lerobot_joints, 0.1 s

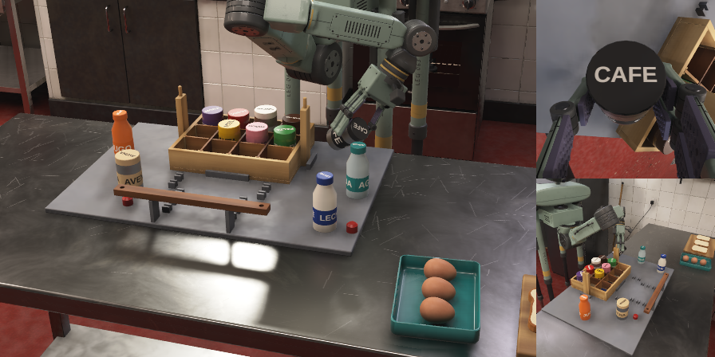R joints 4 124 -78 132 -63 112 77, 438 213 970, 43 -41 -80, 62 -52 59, 51. Torso joints 613. Base. Camera 1924 971 1738, -74 -49 -47, -54 84 -3
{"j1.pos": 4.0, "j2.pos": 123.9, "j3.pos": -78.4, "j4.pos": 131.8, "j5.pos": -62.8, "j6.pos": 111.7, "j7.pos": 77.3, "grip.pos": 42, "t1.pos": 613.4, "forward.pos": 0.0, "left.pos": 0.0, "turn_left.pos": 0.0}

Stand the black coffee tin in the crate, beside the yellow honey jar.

{"j1.pos": 4.3, "j2.pos": 124.2, "j3.pos": -77.8, "j4.pos": 132.4, "j5.pos": -64.1, "j6.pos": 111.4, "j7.pos": 81.9, "grip.pos": 34, "t1.pos": 612.5, "forward.pos": -0.1, "left.pos": 0.0, "turn_left.pos": 0.0}
